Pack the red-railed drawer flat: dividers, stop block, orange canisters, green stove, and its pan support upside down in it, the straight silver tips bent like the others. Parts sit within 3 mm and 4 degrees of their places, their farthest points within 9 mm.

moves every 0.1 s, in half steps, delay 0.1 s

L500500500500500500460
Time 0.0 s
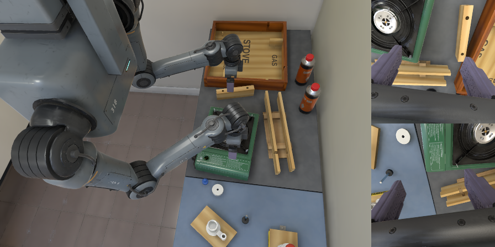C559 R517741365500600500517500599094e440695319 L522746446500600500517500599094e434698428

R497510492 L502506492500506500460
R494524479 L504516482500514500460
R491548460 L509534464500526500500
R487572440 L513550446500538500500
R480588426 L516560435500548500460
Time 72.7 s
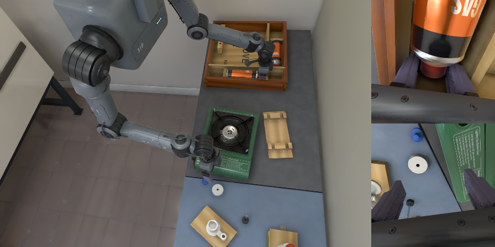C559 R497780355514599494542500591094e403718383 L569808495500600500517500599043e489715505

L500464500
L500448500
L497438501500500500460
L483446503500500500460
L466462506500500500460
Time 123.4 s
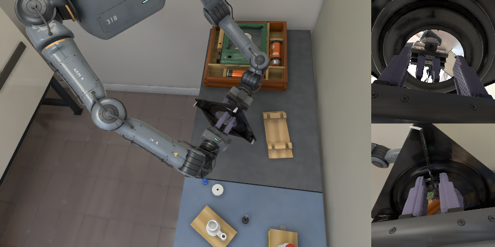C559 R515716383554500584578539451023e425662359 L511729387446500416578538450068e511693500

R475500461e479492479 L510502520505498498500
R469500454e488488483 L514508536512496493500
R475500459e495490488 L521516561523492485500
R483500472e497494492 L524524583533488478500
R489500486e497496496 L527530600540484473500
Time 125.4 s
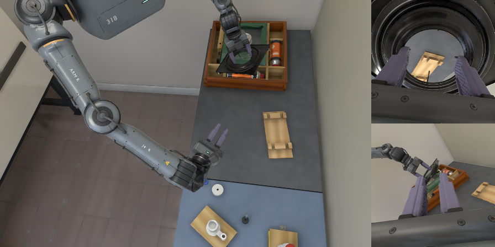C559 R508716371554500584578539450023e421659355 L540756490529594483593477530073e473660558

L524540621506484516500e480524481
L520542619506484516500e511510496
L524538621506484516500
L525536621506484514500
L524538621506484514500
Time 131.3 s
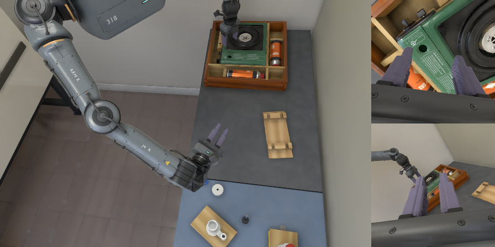C559 R508716372554500584578539451023e421659355 L528771535500600501581499559063e466663554

hold
hold
hold
hold
hold
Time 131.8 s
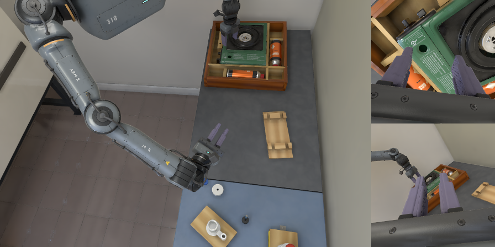C559 R508716372554500584578539450023e421659355 L528771535500600501581500559063e466663554

hold
hold
hold
hold
hold
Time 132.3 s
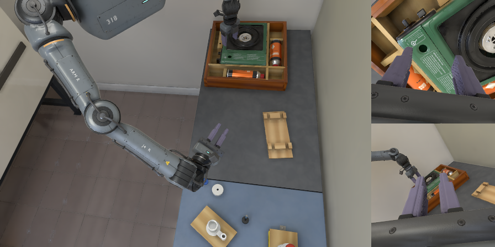C559 R508716372554500584578539450023e421659355 L528771535500600501581500559063e466663554

done
